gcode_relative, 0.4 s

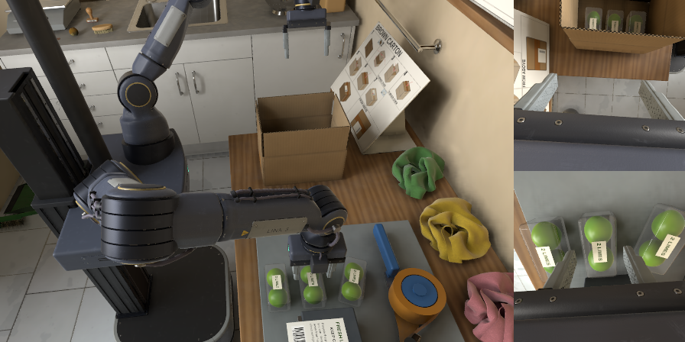R 480 -350 946, -1 0 -100, 100 -5 -1, 63. L 579 264 1153, -2 -38 -93, -100 3 0, 110. Base. Camera 351 -725 1657, 4 71 -71, 99 -10 -5

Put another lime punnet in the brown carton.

T1 G91 G1 X-0.2 Y-0.4 Z-33.8
